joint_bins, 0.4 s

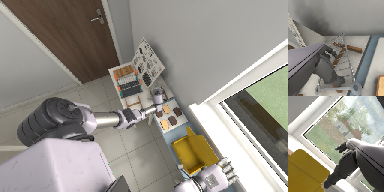R joints -25 3 140 158 40 -165, 427 -211 1128, 62 -24 -74, 75 -7 65, 96, tips 15 -12 123, 26 105 124, 5 106 125, -16 106 122, -40 102 103. L joints 21 -1 38 -44 -40 77, 549 326 801, 1 0 -100, -69 -73 -1, 43, tips 14 -6 125, 24 -85 126, 5 -43 70, -11 -41 62, -27 -38 56. Torso joints 630. Base. Head 55 65. Camera 195 51 1722, 24 35 -90, 82 -57 0

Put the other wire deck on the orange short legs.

128 128 128 128 128 128 255 128 128 128 128 128 128 128 128 128 128 128 128 128 128 128 106 118 191 143 97 92 75 128 128 128 128 128 128 128 128 125 128 128 126 128 128 126 128 128 128 128 128 128
